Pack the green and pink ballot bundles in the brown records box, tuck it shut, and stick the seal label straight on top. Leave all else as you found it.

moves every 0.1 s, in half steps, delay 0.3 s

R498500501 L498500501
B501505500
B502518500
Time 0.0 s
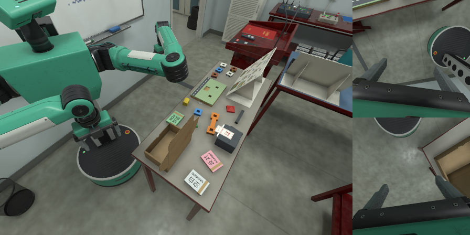C551 R434635326500600500584500554110e351592284 L484650482500600500416500446110e500596392

B504533500
L505508506 B506543500
B507547500
R498502501 B506545500
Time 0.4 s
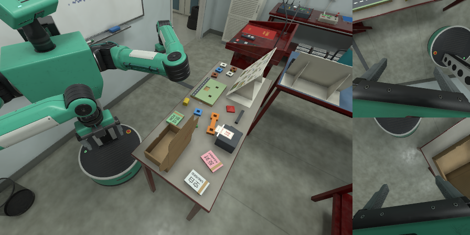C551 R438635327501600500584499554110e354592286 L487649484501600500416501446110e503596393

B505535500
B503519500
hold
hold
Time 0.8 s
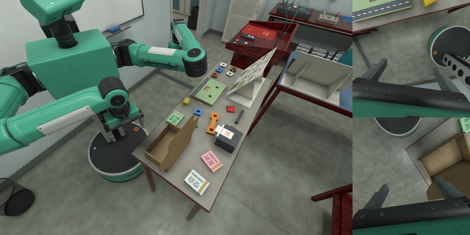C551 R457635337500600500584500554110e372592294 L507651493500600500416500446110e522596402

hold
hold
hold
hold
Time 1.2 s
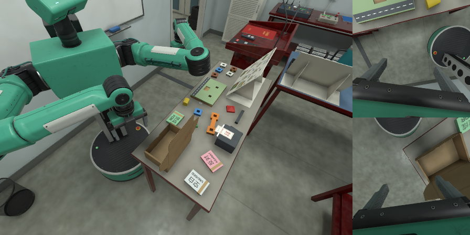C551 R459635337501600500584499554110e376592296 L508650494500600500416500446110e526596403

hold
hold
hold
R487504486504512498495 L491486504496494497500
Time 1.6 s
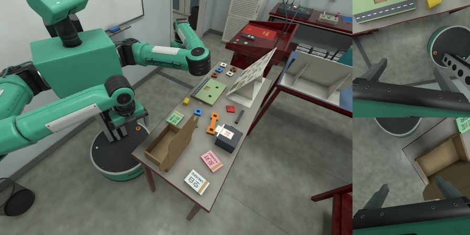C551 R459635337500600500584500554110e377592296 L509650494500600500416500446110e526596404

R476510467508526498484 L482468508495486494500
R462514447514540498500 L471446514496476491500
R452518434518550496489 L467426520498468490500
R448520425518556496500 L466412522505464487500
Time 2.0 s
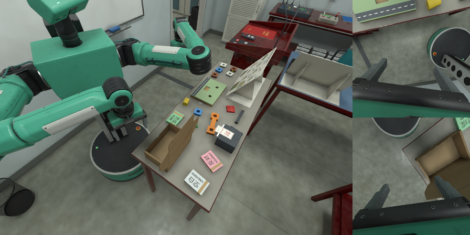C551 R458636335501600502587498549096e375593296 L508648495501600499418500443110e526595405

R447520423518558496489 L467406524513462485500
R448522421520560495500 L471404522519464484500e484458494
R449522420520560495488 L476402520527464483500e476464476
R448520421518558496500 L478398515534466482500
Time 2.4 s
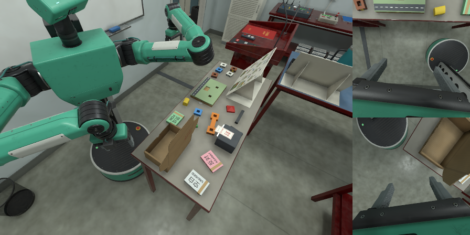C551 R448639320507599514599492511073e358599289 L501630499511599502434509425110e528588412

R449520420518558496489 L482398508538468482500
R452520421521560497500e415518502 L486400502542470481500
R451520419521560497489e423520505 L489400494544474480500
R450520422518556496500e426522508 L491402485546476481500
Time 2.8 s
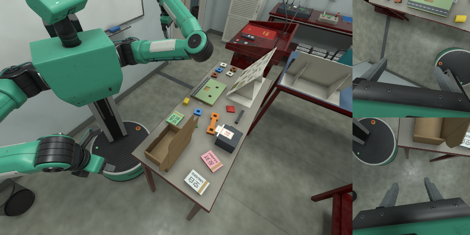C551 R437644302519596523593490465050e337606285 L496608502520594528459534415110e525583409

R455518428515552495496 L492404477548478480500
R466514445512540497500 L494408472550482479500
R477510464508526498500 L497410464552484480500
R490504483504514500500 L500414458555484481500
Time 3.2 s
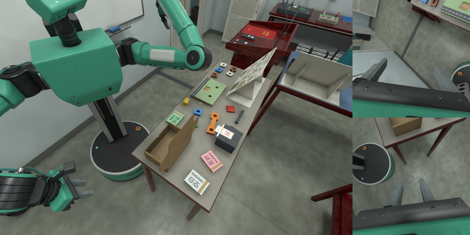C551 R426648284533591526568496427034e319611286 L494586500525575561483566427110e525592403

R498502496 L503418450556486483500e507596506
L505426445557488485500
L506430442558490486500
L507436439558490488500
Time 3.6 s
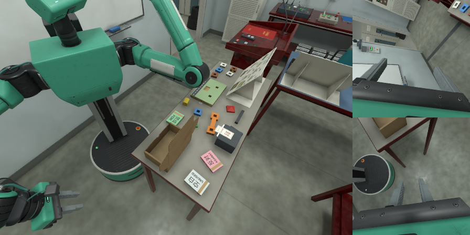C551 R422650276538589525554501416034e312613288 L493566490524540588503591458110e525609398

L512442435559492490500
L514448432559492494500
L515452427560492496500e509584571
L517456422561494498500e510578579
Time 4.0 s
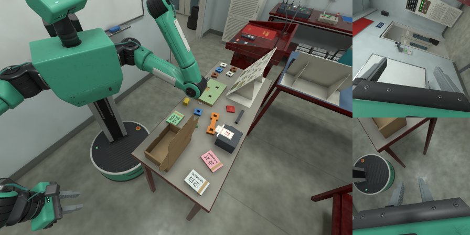C551 R422650277538589525554500416034e312613288 L495550476519495598514599502110e527631404

L517462419561494498500e505564582
L518466415560494501500e505556582
L518470410560494501500e502542581
L518474406558496502500e504532580
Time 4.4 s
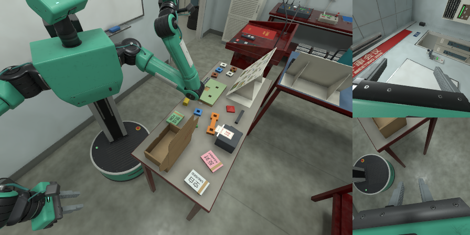C551 R422650277538589525554500416034e312614288 L499540458513451586515587547110e528649418

L517480404559494503500
L514486398558494502500
L513490395556494502500
L511494391556494502500e511488561
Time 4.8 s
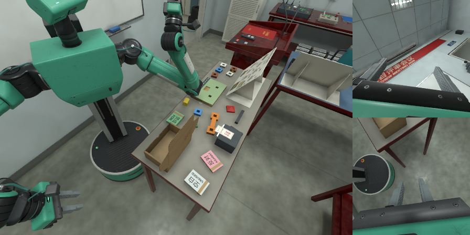C551 R422650277538589525554500416034e312614288 L504533437511418556512557581110e529659436

L508500390555494501500e513478562
L507506391555492499500e513470556
L504512390554492497500e515464551
L501518389553492495500e516456543
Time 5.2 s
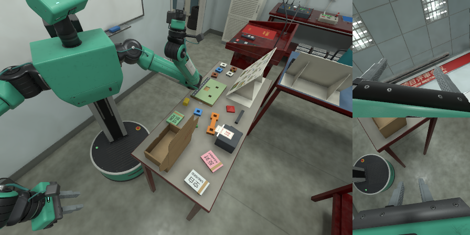C551 R422650277538589525554500416034e312614288 L507532413510402517507518598110e531659450

L499524390552492493500e516450539
L499530393552492489500e515444542
L498534397551492487500
L497540400550492483500
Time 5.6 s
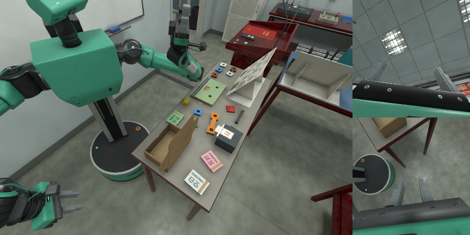C551 R422650277538589525554500416034e312614288 L508535387508403477501477597110e534652461

L496548402551492481500
L502554409551494476500
L505558416550496475500
L511564424549500473500
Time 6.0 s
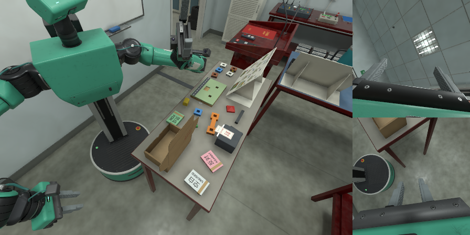C551 R422650277538589525554500416034e312614288 L508544364501418442491442581110e537640468

L516570431546504472500
L525580440543508473500
L530584446539510475500
L531582457537512480500e503492492
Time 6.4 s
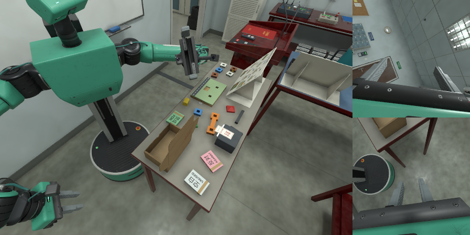C551 R422650277538589525554500416034e312614288 L510558345489446416476420555110e538627472

L527574468533510485500e503498488
L520558477524506489500e502496486
L511536486515504493500e502498490
L505518496507502497500e501496497
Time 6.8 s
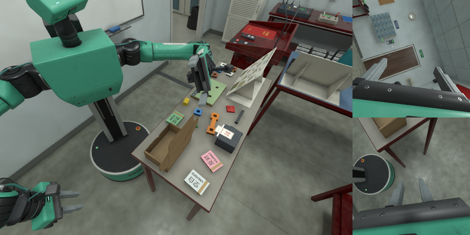C551 R422650277538589525554500416034e312614288 L517576334475475406466412532110e539622472

L500504500
hold
hold
hold
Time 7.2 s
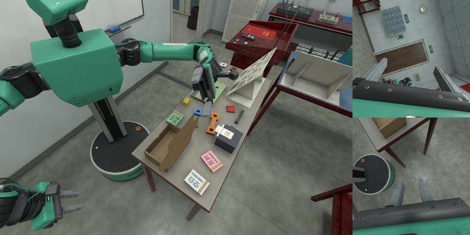C551 R422650277538589525554500416034e312614288 L520583331471485405463410525110e539622470

hold
L497502504
R497502504
L497500504
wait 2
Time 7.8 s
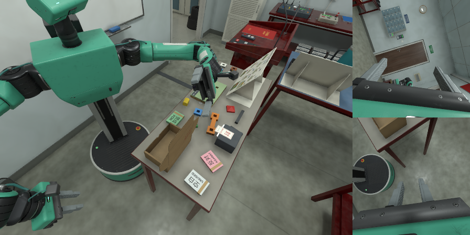C551 R422650277538589525554500416034e312614288 L519583331471485405463410525110e539622470

hold
L505518496508502498500
L511540490515504495497
L519564484524506491500
L526588479534508488497
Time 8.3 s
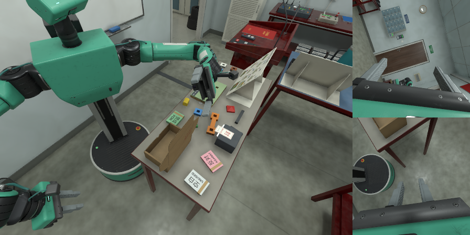C551 R422650277538589525554500416034e312614288 L520583331471486405463410524110e539622471

L533602480540508486500
L536610483545508483500
L540608492546506481500e505484467
L541608498548506480497e505476467
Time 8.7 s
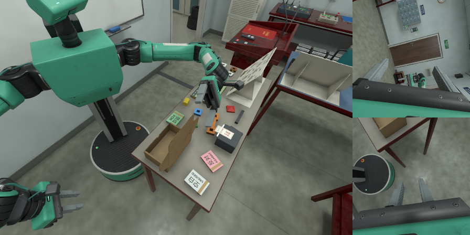C551 R422650277538589525554500416034e312614288 L525599327466509406457410507104e540621468

L543604507552504478500e504480461
L543602511553504477500e503486454
L545600516551504476500e502486453
L545600521552504474496e502484448
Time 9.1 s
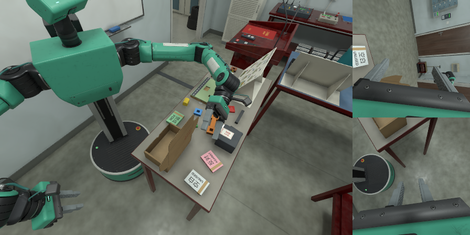C551 R422650277538589525554500416034e312614288 L534624325465546418445420478101e541618461

L541598523552506474500e500486443
Re503498501 L540598523552506474500e497488437
L536600525552506474500e495494436
L532598525550508475496e491500434
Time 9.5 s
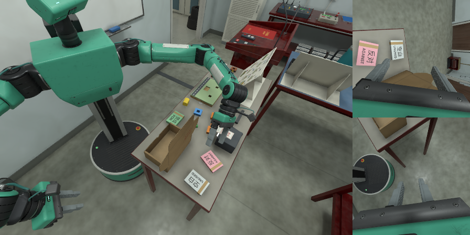C551 R422650277538589525554500416034e312614288 L544646329475580445431445453097e541615451

L524594524545510474500e490504436
L518586520538510478500e491508442
L510566513527508483500e490506456
L505546506517504490500
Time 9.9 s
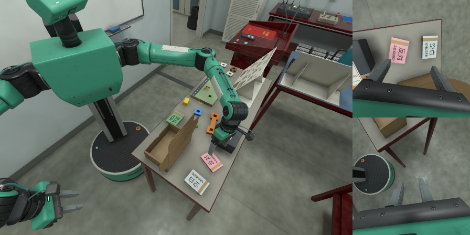C551 R422650277538589525554500416034e312613288 L552668334489598481420480443093e540614438

L500522504508502494500
L499506503
L498500501
hold
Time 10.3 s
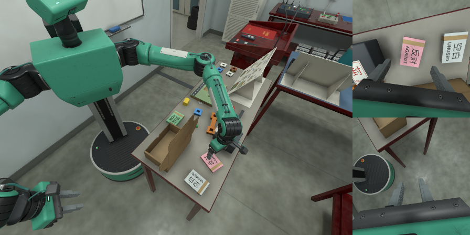C551 R422650277538589525554500416034e312613288 L555681337500600500417500445093e538616428

hold
hold
L496518502
L496540502
L496564500
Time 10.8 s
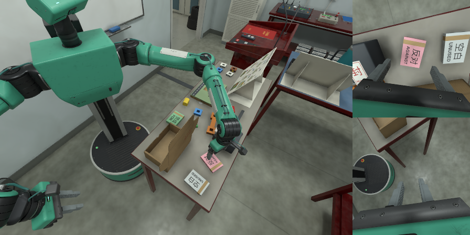C551 R422650277538589525554500416034e312613288 L555681337500600500416500445093e538616428

L494582501500502500500
L494582501e494534487
L496570502e494526487
L498552501
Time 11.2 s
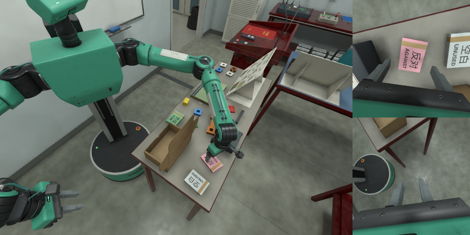C551 R422650277538589525554500416034e312613288 L554692336500600500416500445093e537620427

L499538503
L500520500
hold
hold
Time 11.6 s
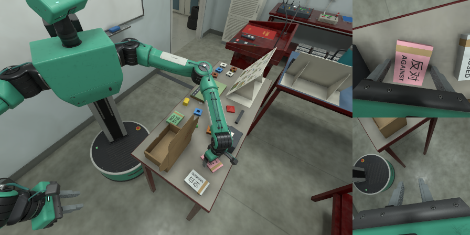C551 R422650277538589525554500416034e312613288 L554706336500600500416500446093e536626425

L498500501500500500460
L498500501500500500460
L499500503500500500460
L499502503500500500460
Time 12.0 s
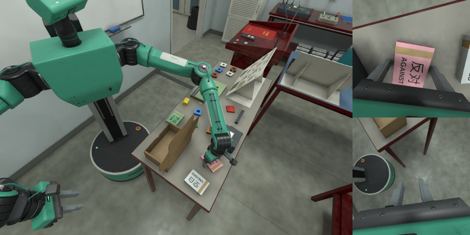C551 R422650277538589525554500416034e312613288 L554707336500600500416500446093e536627424

L499502503500500500490
L499502503500500500490
L501502502500500500490
hold
hold
L498502501
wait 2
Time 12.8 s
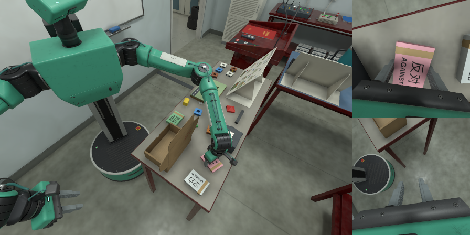C551 R422650277538589525554500416034e312613288 L554707336500600500416500446073e536627424

L498480501
L498456501
L501428502
L499408503e506456513
L498396501500498500500e505448506
L498394501500496500500
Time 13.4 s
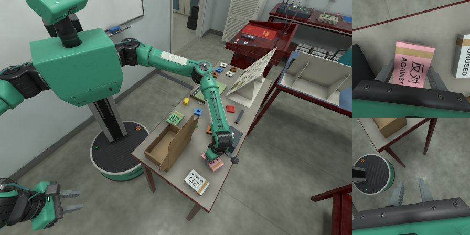C551 R422650277538589525554500416034e312613288 L554701336500600500416500446073e536626425

L498394501500494500500
L499392503500492500500
L499392503500492500500e497452499
L500394500500494500500
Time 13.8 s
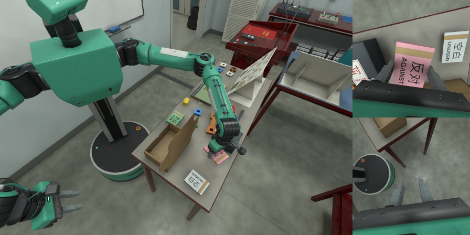C551 R422650277538589525554500416034e312613288 L554678336500600500417500444073e538616428

L498394501500494500500
L496394502500492500500
L485398505502492499500
L463406506502492499500e491456495
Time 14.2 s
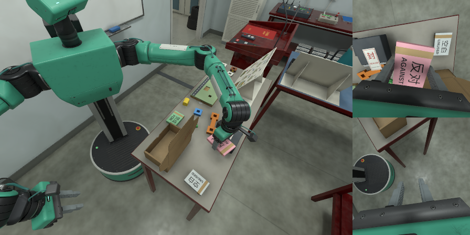C551 R422650277538589525554500416034e312613288 L554654336500600499420500440073e537606428

L434432511500492500500e495464509
L413460516500492500500e500480518
L401484520500492500500e502494514
L394496519501494502500e502498508
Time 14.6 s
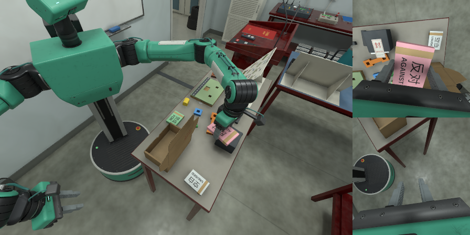C551 R422650277538589525554500416034e312613288 L548632337501600500424500435073e536597427

L391502518501494502500e500494504
L391502518501494502500e497492499
L392502519501494502500
L392502519499492503500
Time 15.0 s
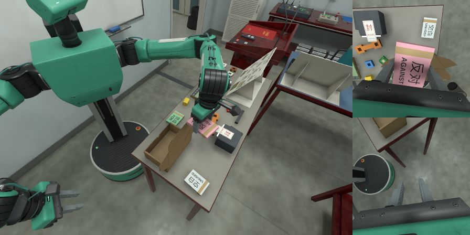C551 R422650277538589525554500416034e312613288 L526628341501600500428501431073e536594431

L393510517498492501500
L398524517500492500500
L418554514501492502500e497508479
L442582509501492502500e501522484
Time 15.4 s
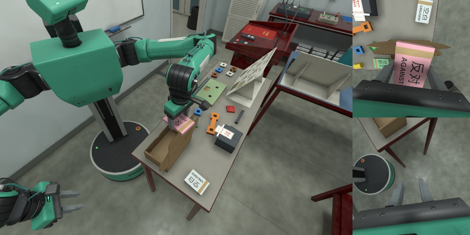C551 R422650277538589525554500416034e312613288 L503628344501600500432500427073e535592430

L469600505499492503500e507540490
L490606502499494503500e506546495
L499608503500494500500
L499608503500494500500
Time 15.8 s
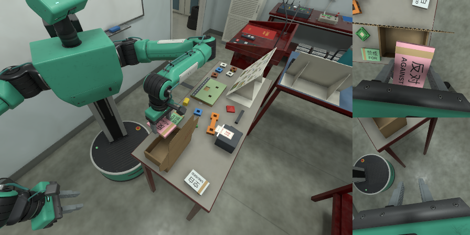C551 R422650277538589525554500416034e312613288 L487642347501600500437501423073e535594426

L496602502498494501500
L499594503498494501500
L499572503500494500500e499526494
L498548501e499516494
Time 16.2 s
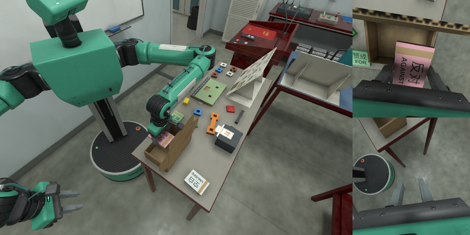C551 R422650277538589525554500416034e312613288 L486666347500600501440501420073e536604425

L498522501
hold
hold
hold
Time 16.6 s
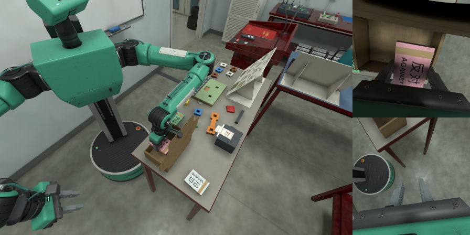C551 R422650277538589525554500416034e312613288 L486680347500600501443501418073e537612424

L505512496
L512530492
L514550491
L513564490
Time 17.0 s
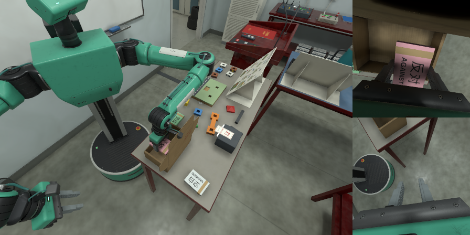C551 R422650277538589525554500416034e312613288 L486680347500600500443500418073e537612424

L508572494497498499500e495532489
L502572499e497526493
L499558503
L499542503
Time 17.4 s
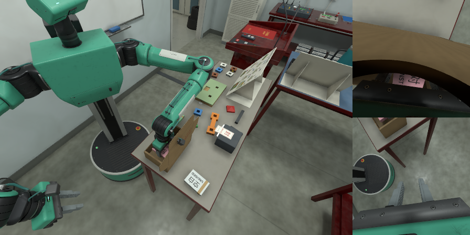C551 R422650277538589525554500416034e312613288 L489692344500600501443501418073e536617422

L500530500
L498524501
L499514503
L499504503500500500510
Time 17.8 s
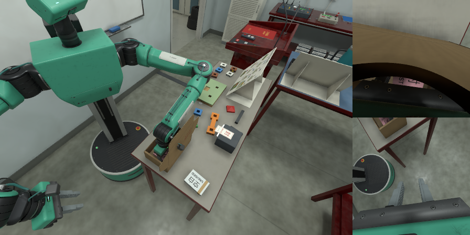C551 R422650277538589525554500416034e312613288 L490704344500600500444500417073e535623421

L499502503500500500509
hold
hold
hold
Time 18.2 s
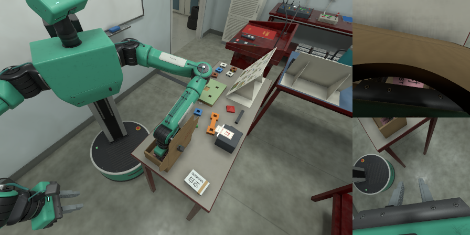C551 R422650277538589525554500416034e312613288 L489706344500600500444500417083e535624420

hold
hold
L500502500
hold
L500504500
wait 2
L501484502
L501460502
L500430500
L498412505500498500503
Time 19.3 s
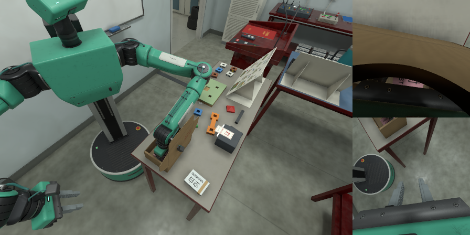C551 R422650277538589525554500416034e312613288 L489706344500600500444500417082e535625420

L492414521500484500500e508454516
L485430540500466500504
L478452557500450500500
L476472566500442500504
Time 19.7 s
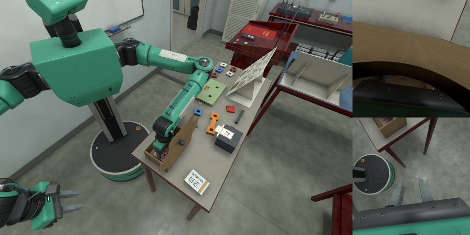C551 R422650277538589525554500416034e312613288 L489690345500600500446500416085e536619423

L479482565500440500500
L488484561503440501500e509490542
L508488551503440501500e510490550
L528492542500440500500e509494558
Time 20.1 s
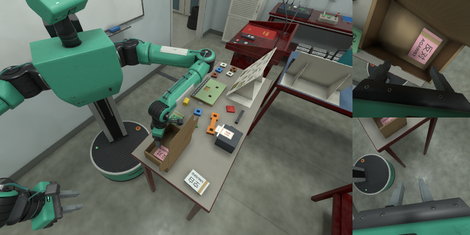C551 R422650277538589525554500416034e312613288 L485680357501600499482499402091e539613431

L546496534500442500500
L554500526500446500500
L545502516500458500500
L531502510500474500500
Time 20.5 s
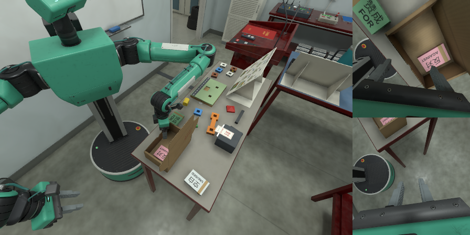C551 R422650277538589525554500416034e312612288 L488677368500600500528500404091e540611442

L514502507500488500500
hold
hold
hold
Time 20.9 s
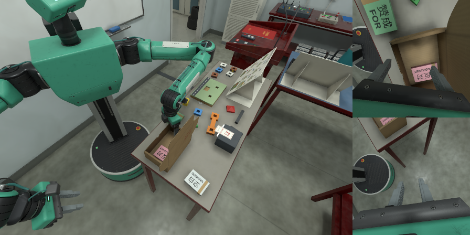C551 R422650277538589525554500416034e312612288 L497677371500600500553500415091e541612452

hold
B500499504
B499495515
L501500502 B497490531
B496486545
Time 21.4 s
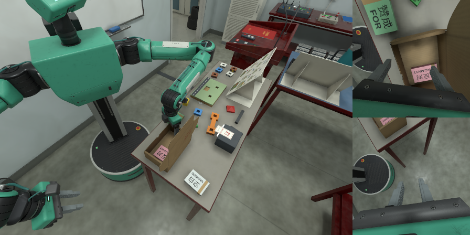C551 R422650277538589525554500416034e312612288 L497677371500600500554500416091e541612452

B495483556
B495481563
B495479566
B495480565
